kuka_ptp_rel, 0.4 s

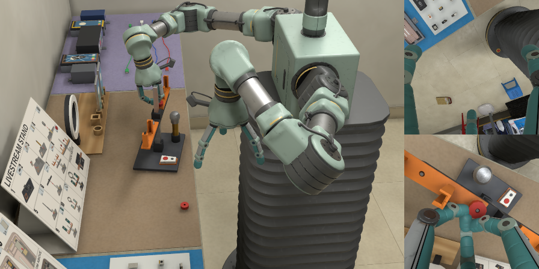R joints 81 39 -79 97 -135 130 111, 473 -211 980, -20 -3 -98, 14 99 -6, 7, tips 0 -12 144, -11 9 134, -7 -6 139. L joints 120 73 -81 127 -119 149 -89, 303 349 1189, 0 0 -100, 0 -100 0, 142, tips 0 82 147, 71 -41 147, -71 -41 147. Torso joints 407. Base. Camera 433 1345 1959, -6 -81 -59, -100 8 -1

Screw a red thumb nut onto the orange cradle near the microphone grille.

R: PTP_REL {A1 -0.07, A2 0.65, A3 0.14, A4 1.16, A5 0.54, A6 -1.17, A7 -2.37}
R: GRIP(39.1)
R: SET_thumb({thumb_x 0.0, thumb_y -29.5, thumb_z 13.1})
R: SET_index({index_x 36.0, index_y 20.4, index_z 16.9})
R: SET_middle({middle_x -34.7, middle_y 19.2, middle_z 18.8})
L: PTP_REL {A1 0.07, A2 0.02, A3 0.11, A4 0.15, A5 0.09, A6 0.07, A7 0.12}
